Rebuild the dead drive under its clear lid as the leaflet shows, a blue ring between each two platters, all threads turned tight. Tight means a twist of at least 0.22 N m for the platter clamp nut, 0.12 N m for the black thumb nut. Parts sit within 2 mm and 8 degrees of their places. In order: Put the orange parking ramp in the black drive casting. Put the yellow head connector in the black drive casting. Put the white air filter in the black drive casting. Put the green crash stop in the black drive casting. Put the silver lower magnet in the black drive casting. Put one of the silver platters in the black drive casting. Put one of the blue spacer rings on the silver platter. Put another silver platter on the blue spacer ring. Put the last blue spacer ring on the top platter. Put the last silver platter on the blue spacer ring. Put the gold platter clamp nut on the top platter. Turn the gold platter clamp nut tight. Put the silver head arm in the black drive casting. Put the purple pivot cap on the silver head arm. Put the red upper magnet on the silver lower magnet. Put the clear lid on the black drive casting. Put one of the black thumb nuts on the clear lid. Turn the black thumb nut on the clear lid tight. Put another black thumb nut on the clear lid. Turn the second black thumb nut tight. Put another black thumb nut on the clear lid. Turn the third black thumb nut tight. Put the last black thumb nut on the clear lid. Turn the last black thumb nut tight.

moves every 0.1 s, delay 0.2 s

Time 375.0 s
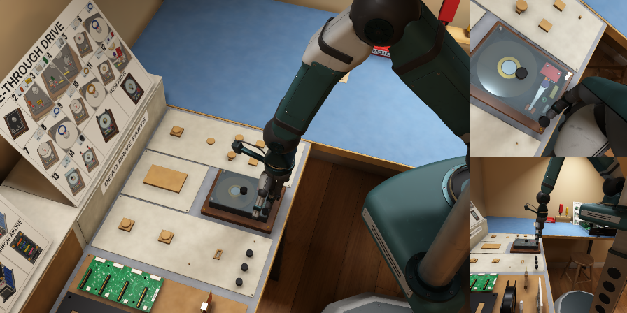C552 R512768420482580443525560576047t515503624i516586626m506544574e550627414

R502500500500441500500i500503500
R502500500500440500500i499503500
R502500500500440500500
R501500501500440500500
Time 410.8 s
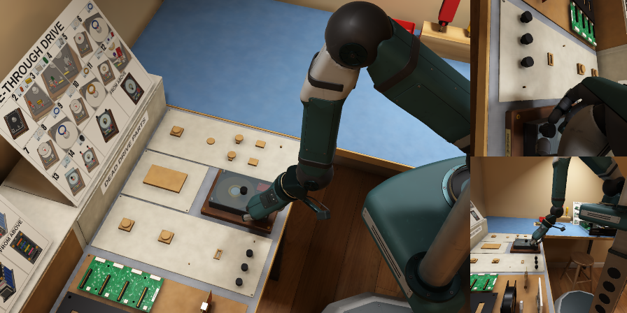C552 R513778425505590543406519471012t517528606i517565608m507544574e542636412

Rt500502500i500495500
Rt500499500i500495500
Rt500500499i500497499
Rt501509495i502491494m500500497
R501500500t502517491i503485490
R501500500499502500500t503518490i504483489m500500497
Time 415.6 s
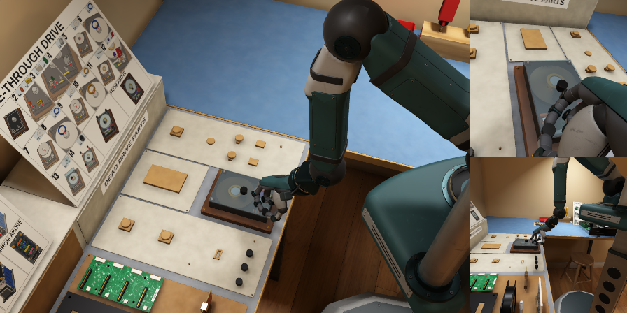C552 R513779423476590464448519583006t517532607i520560608m507545563e542639419

Rt500497500i497505500m500500506
R500499500i498500500m499500506
R500493499500499500500m499500505
R500487498501498500500i500499500m500500504
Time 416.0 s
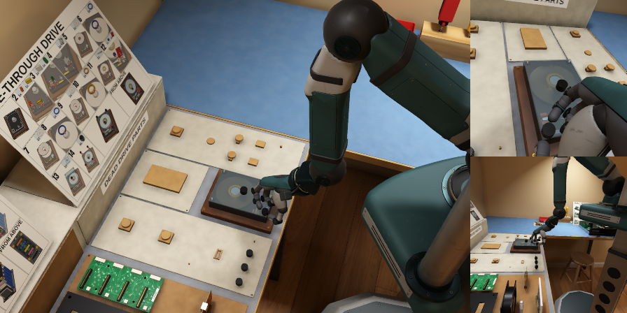C552 R513779422476590464448519583017t517525607i517569608m507544569e542639419

R499487497502496500500t500501500m500500502
R498492496503494499500
R496497492505490499500
R494501488506486498500
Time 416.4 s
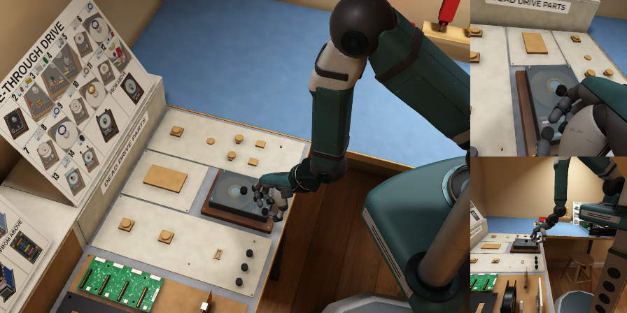C552 R513774421477591465445518582015t517526607i517568608m506544574e545634417

R494503485508483498500
R494505485508483498500
R494506484508482499500
R493506484508482499500
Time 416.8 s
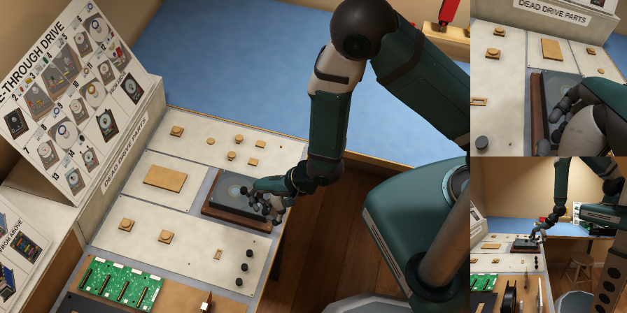C552 R511775417486595470430512570015t517526607i517568608m506544574e543635413

R493506484509482499500
R494507484509482499500
R495508484508483499500
R494508484508483499500
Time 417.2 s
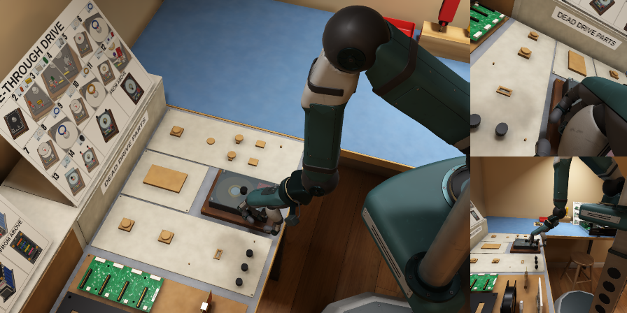C552 R509778411494598480415506552015t517526607i517568608m506544574e540638409

R494507484509483500500
R495508484509482500500
R495508485508484500500
R496508487507487500500
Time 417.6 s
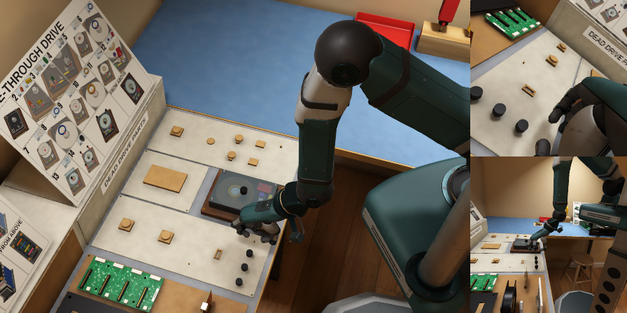C552 R507781406499600492404501529015t517526607i517568608m506544574e537641404

R498505492504492500500
hold
hold
R500500499
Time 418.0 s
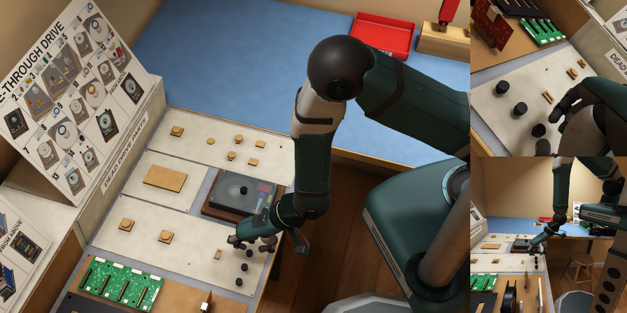C552 R505784402500600500401500514015t517526607i517568608m506544574e535643402

hold
hold
R497504500
R495509500
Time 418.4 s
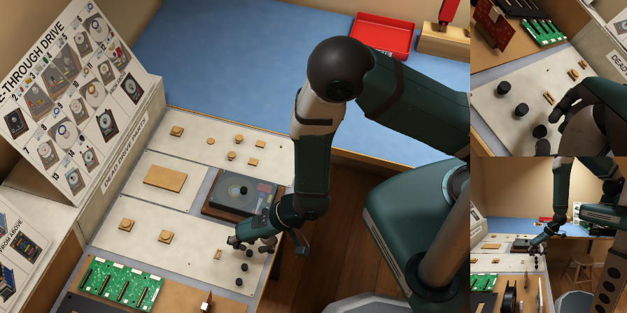C552 R505784402500600500401500514015t517526607i517568608m506544574e535643401

R496513500
R499513500
R500508500
hold
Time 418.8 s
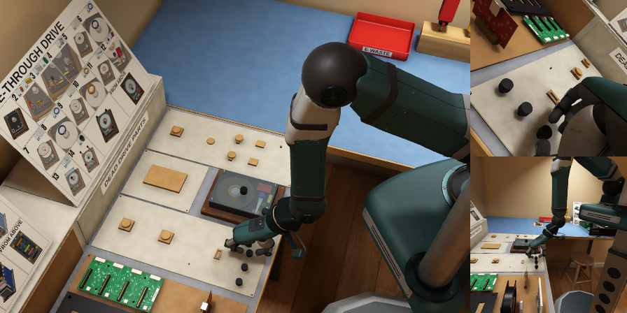C552 R504788402500600500401500514015t517526607i517568608m506544574e533648402

hold
R501500500t501505500i501495500
hold
Ri501495500
Ri500495500
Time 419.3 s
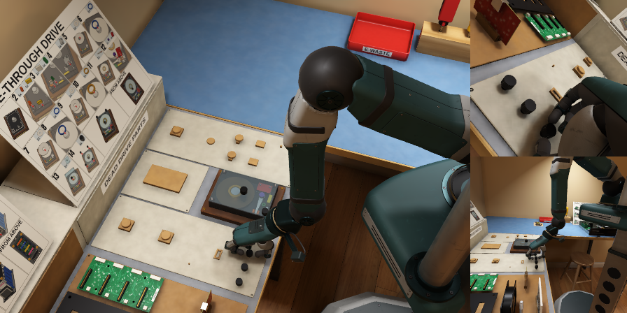C552 R504789402500600500401500514010t517529607i518564608m506544574e532648402

Rt500501500i500495500
Rt500502500i500495500
Rt500503500i500500499
Rt500500499i500498499
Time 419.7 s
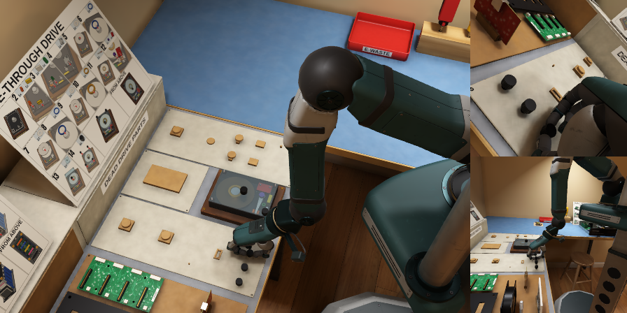C552 R504789402500600500401500514005t518531607i518560608m506544574e532648402

Rt500502498i501496498m500500498
Rt501505497i502493497m500500497
R500499500t501506497i501493497m500500497
R500494500t501507497i501492497m500500497
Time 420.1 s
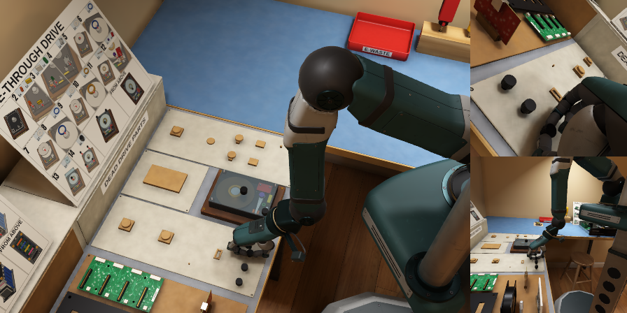C552 R504789402500600500401500514004t518532606i519559608m506544572e532648402

R500488500m500500497
R500485502m500500497
R498485507500501500500m500500497
R494485520500505500500m500500497
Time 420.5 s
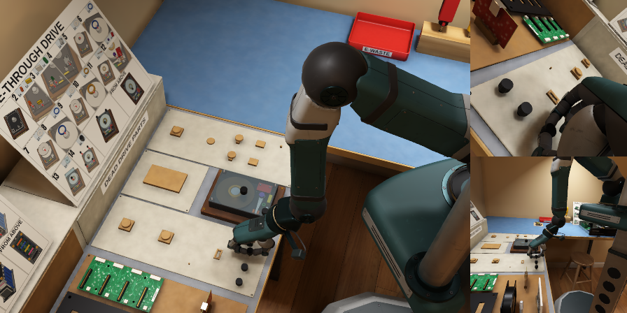C552 R504785402500600500401500514003t518533606i518558608m506544568e534644402

R491485535500509500500
R487485548500511500500m500500497
R485487556500512500500
R484489560500513500500
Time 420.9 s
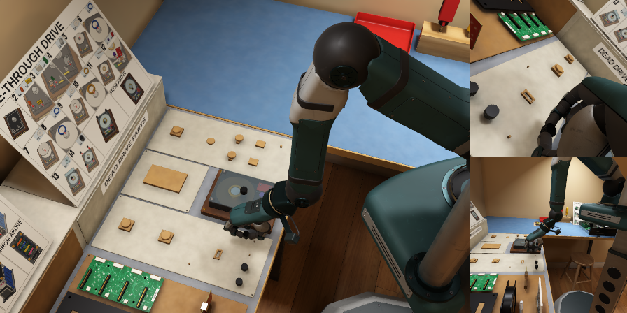C552 R500779414500600500403500525003t518534606i518558608m506544565e539639409

R484490562500513500500t500505498i501492496m500501499
R485490562501511500500
R486491560501510500500
R488495552501509500500
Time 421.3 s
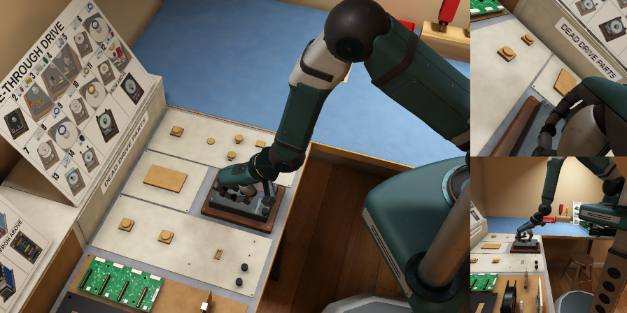C552 R493775438500600500409500541003t518533606i518558608m506545563e544638420

R491500541500507500500
R495505525
R499507512
hold
